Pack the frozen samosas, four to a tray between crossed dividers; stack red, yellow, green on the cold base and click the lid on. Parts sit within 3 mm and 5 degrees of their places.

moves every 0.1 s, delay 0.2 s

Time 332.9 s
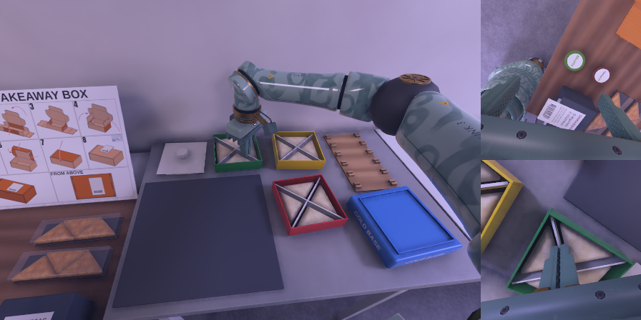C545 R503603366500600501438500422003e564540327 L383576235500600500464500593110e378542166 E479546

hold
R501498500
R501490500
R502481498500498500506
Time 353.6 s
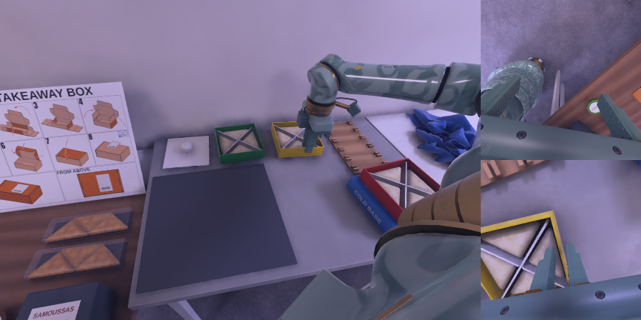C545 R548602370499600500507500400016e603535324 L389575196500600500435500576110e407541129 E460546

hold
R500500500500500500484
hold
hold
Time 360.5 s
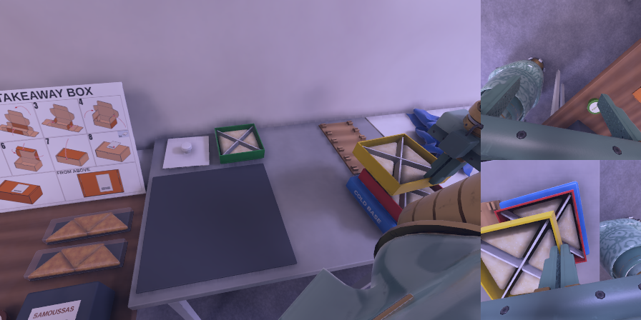C545 R596579320498600503525503403002e624548257 L389575196500600500435500576110e407542129 E460546

R507500493501499500500e494524501
R504500496e500490490
Re502480487
Re503476486
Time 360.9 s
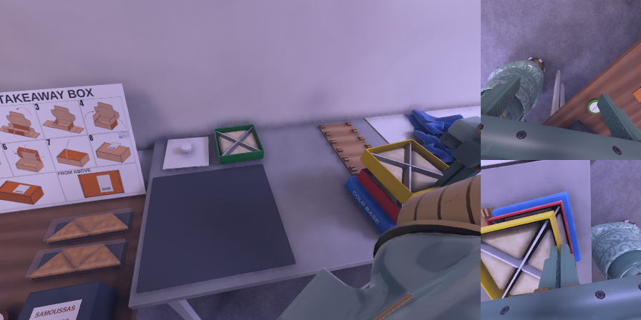C545 R599580317498600502527503404002e622554254 L388576196500600500435500576110e406542130 E460546

Re502476485
hold
hold
R502500496502500502500e503469476 Le501497499
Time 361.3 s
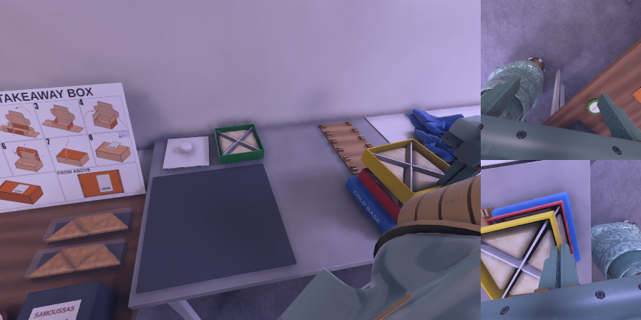C545 R600579317499600502527502404002e622554254 L389575196500600500435500576110e407542129 E460546

R505500493503500503500e503461468
R508504490e502461463
R509507490503500504500e501464460
R508509490504500505500e499466458
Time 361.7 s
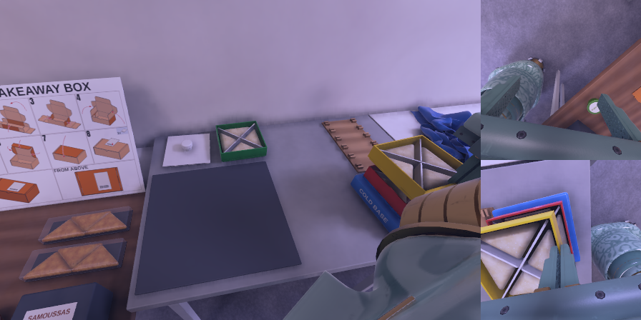C545 R601576315498600503527503404002e622556254 L390571195500600500436500576110e408538128 E460546

R509510489504500506500e498469456
R510512489e497471455
R510514489e497472455
R510515489e496473454
R510516489e496473454
R511516488e496473453
R513516487e496473452
R512517487504500505500e496471453
R512518488503500504500e497470454
R512519488502500503500e498468456
R511519488502500501500e499467458
R511520488e499467458
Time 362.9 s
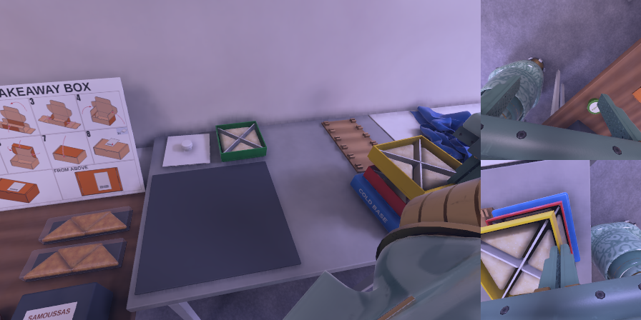C545 R601576315498600503527503404002e622556254 L390572195500600500435500576110e408538128 E460546

R507515490e497476460
Re496481461
R505514490506500503514e496481462
Re496481462
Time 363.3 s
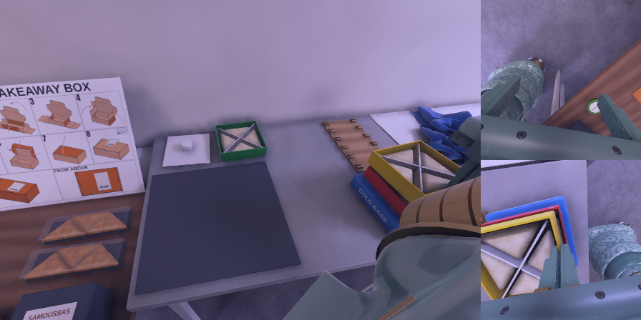C545 R602578315500600499527499404002e623553253 L390572195500600500435500576110e408538128 E460546

Re496481462
Re496481462
Re496480462
Re496480462
Re496480462
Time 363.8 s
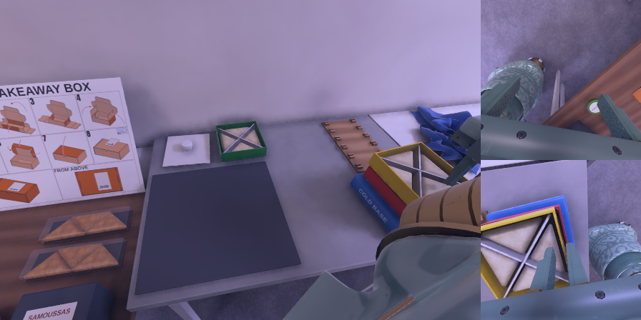C545 R602578315499600499527499404016e623553253 L390572195500600500435500576110e408538128 E460546

Re496480462
Re496480462
Re496480462
Re496480462
Re496480462
Re503486497
Re503486497
R500500500500500500500
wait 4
R498496504
R495493508
R494493512e505492513
R493494513501500500500e504490514
R493495513e503492515
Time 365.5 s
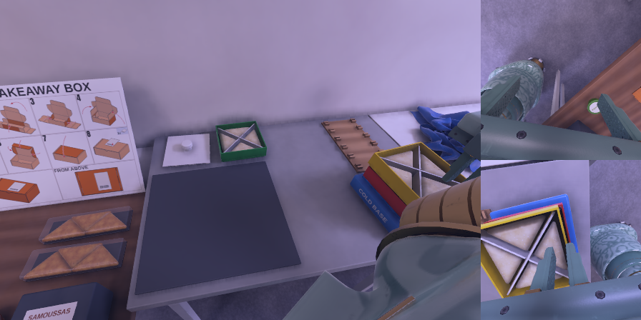C545 R601576317500600499527499404016e623552256 L390572195500600500435500576110e408538128 E460546

R494495511501500501500e502496512
R496497507
hold
hold
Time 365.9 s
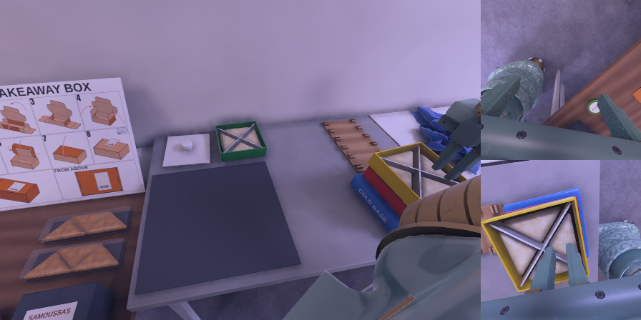C545 R598574322499600500527500404016e625549262 L390572195500600500435500576110e408538128 E460546

hold
hold
R498500502 B500500497
R495500505500499500500 B499501494
R493500507500498500500 B498502492
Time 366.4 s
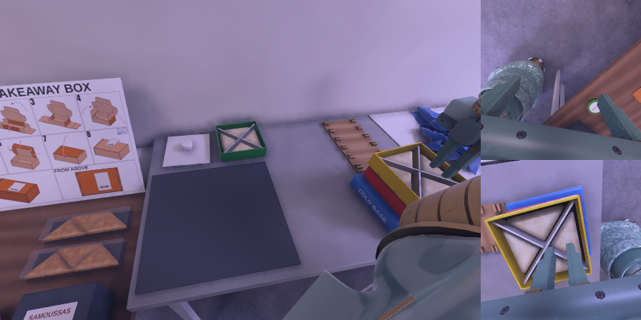C545 R598574323499600500527501404016e625549262 L390572195500600500435500576110e408538128 E460546

R491499508500497500500 B498502489
R489499510500497500500 B498502486
R487500512500497500500 B497502484
R485500513500497500500 B497502482
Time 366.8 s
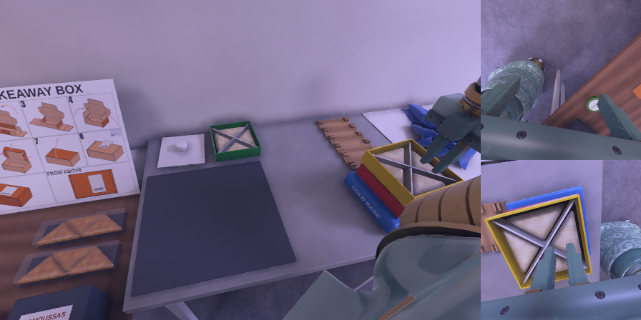C545 R594574327499600500530500405016e625549268 L390572195500600500435500576110e408538128 E460546

R484500514500496500500 B497503481
R482500515500496500500 B496503479
R480500515501496501500 B496503478
R481500515501495501500e494504525 B496504478
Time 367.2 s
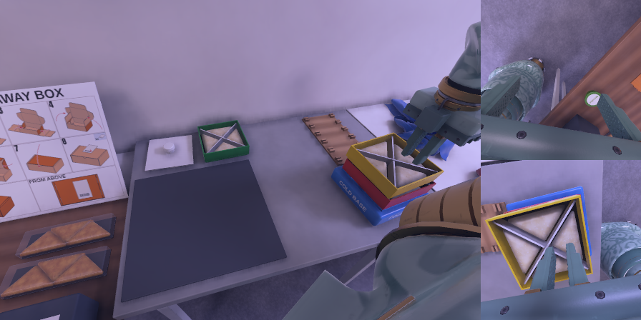C545 R587574332500600500535500407016e624548277 L390572195500600500435500576110e408538127 E460546

R480500515500495500500 B496504478
R479500515500495500500 B496503477
R481500514500496500500 B496503478
R482500513500496501500 B496503479
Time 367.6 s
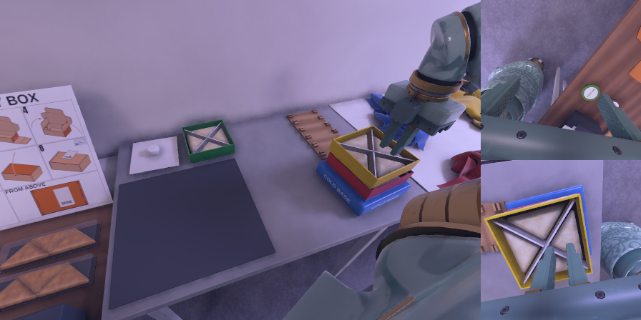C545 R579573339499600500542500409016e622548289 L390572195500600500435500576110e409538127 E460546

R482499511501496501500 B497503480
R483500510501496500500 B497503482
R485500509500497500500 B497502484
R488500508500498500500 B497502486
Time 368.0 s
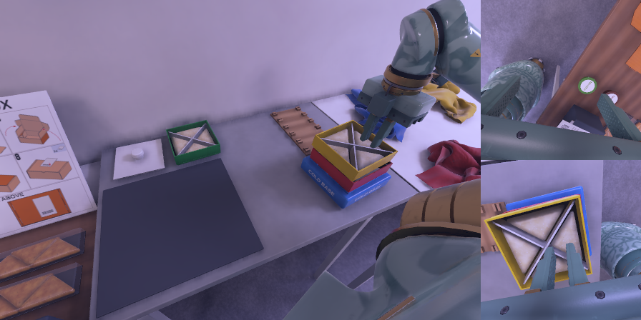C545 R571573345499600500548501412016e619547298 L390572195500600500435500576110e408538127 E460546

R490500506500498501500e494502511 B498502489
R492499504 B499501492
R495499503500499500500 B499501495
R498500501 B499501497
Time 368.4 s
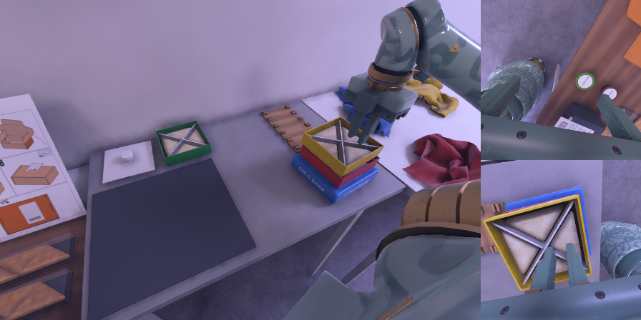C545 R565573348499600500551500414016e616545304 L390572194500600500435500576110e408538128 E460546

hold
hold
hold
R507503494501500501500
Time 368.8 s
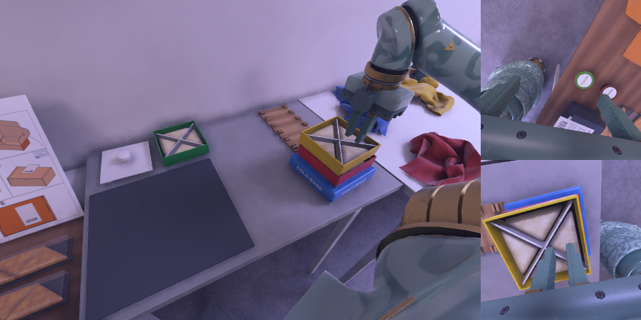C545 R564573348499600500551500414016e616545305 L390571194500600500435500576110e408538128 E460546

R513505488502499501500e510504479
R517506485503499501500e512502472
R517507486503499501500e511503471
R511509491e507503479
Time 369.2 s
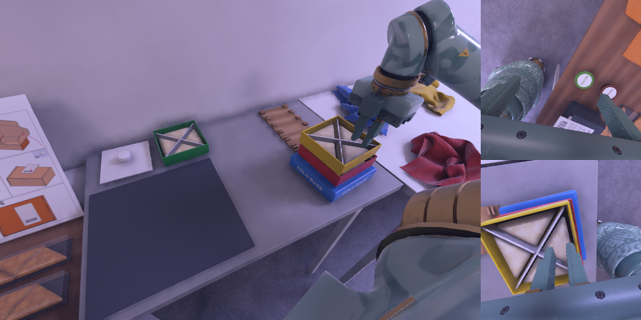C545 R568575345498600502552502415016e618546300 L390571194500600500435500576110e408538128 E460546

R504510496e504502489
R500509499e502500495
R500508500e501499498
R500505500
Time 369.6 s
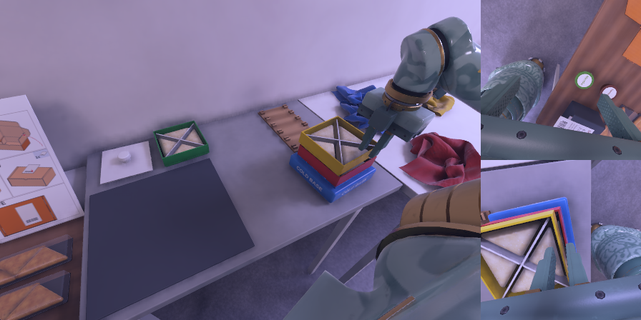C545 R572579342497600504552505415016e621548291 L390572194500600500435500576110e408538128 E460546

hold
hold
hold
R500499500500500501484
hold
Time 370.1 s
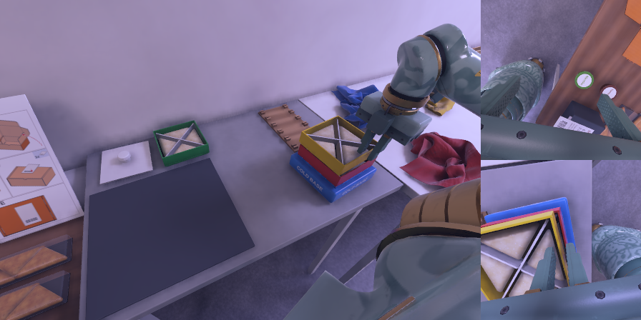C545 R572581342497600504552505415016e622547290 L390571194500600500435500576110e408538128 E460546

hold
hold
R500497500
R500492499
R498489498e501491503
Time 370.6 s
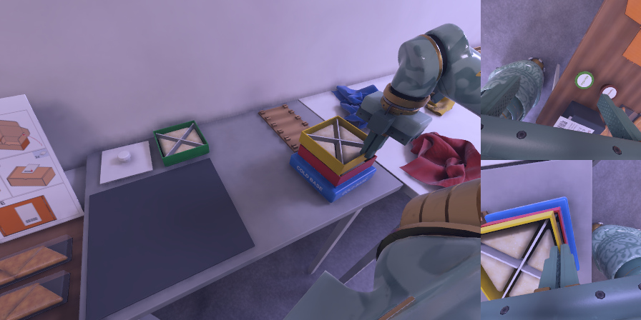C545 R572581342497600504552505415002e622548290 L390571194500600500435500576110e408538128 E460546

R496489498499501500500e500488503
R497491498
hold
R500498499
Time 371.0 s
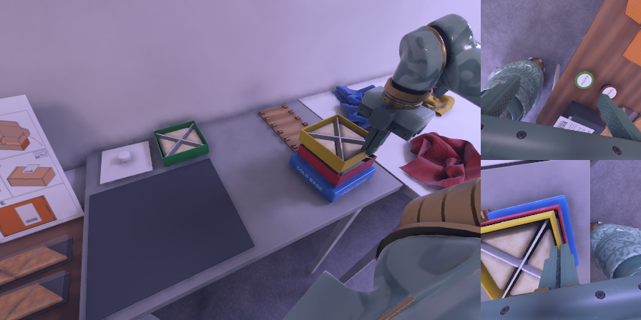C545 R571577341497600503552504415002e622544292 L390572194500600500435500576110e408538128 E460546

hold
hold
R502501499501501502500
R504503498502501503500
R503503498502501503500
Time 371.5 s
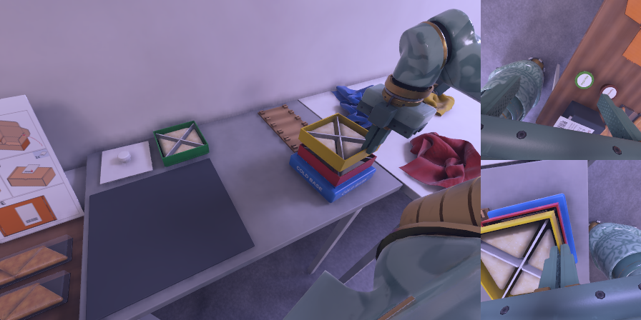C545 R571576341497600502552503414002e622544292 L390572195500600500435500576110e408538128 E460546

R502502499502501503500
R501502500501500503500
R501503500
R500503500
